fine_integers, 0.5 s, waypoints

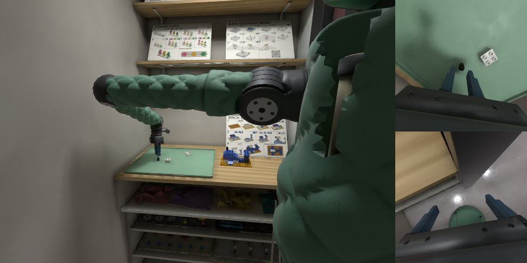R 423 -61 25, 34 0 -94, 0 -100 0, 110. L 549 872 54, 0 0 -100, -62 -78 0, 27. Base. Camera -505 241 472, 92 31 -22, 32 -95 0
42302,-6078,2452,30922,-11,5448,11000,54857,87203,5422,29636,-10388,16,2743,0,0,0

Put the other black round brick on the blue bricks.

42330,-6055,2430,30924,-14,5459,11000,55016,86992,2294,29627,-10391,10,3243,1,-4,-2
